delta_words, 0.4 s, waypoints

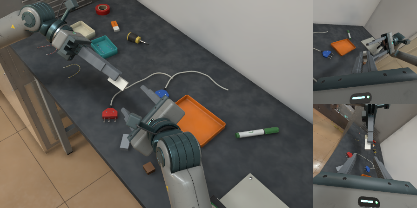R -52 633 541, -36 40 84, 66 -53 54, 66. L -109 607 613, 80 38 -46, -12 -66 -75, 15. Camera 829, 0 77 64, 100 0 0

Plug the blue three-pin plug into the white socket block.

R right 30 down 47 away 74 tipnear 16 cw 29 tipleft 11 L left 27 up 36 away 109 tipaway 18 cw 6 tipleft 6 close 15
